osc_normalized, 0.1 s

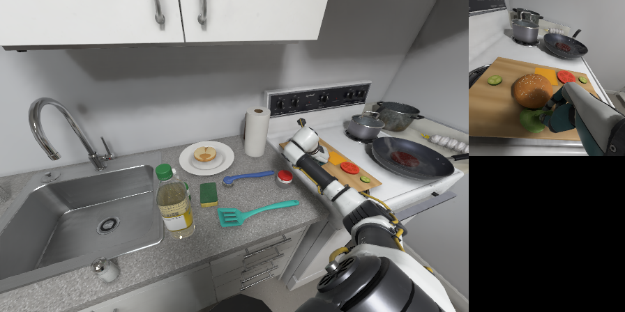R 392 -686 48, 32 -20 -93, -51 -86 0, 0, tips 15 38 124, 16 53 125, 7 44 66, -10 42 58, -22 41 53. Base. Head -33 37. Camera 80 -54 552, 65 -43 -63, -54 -84 1

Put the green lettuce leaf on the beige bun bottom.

[0.001, -0.004, -0.018, 0.000, 0.000, 0.000, 1.00, 0.000, 0.000, 0.000, 0.000, 0.000, 0.000, 0.000, 0.000, 0.000, 0.000, 0.000, 0.000, 0.000, 0.000, 0.000, 0.000, 0.000, 0.000, 0.000, 0.000]
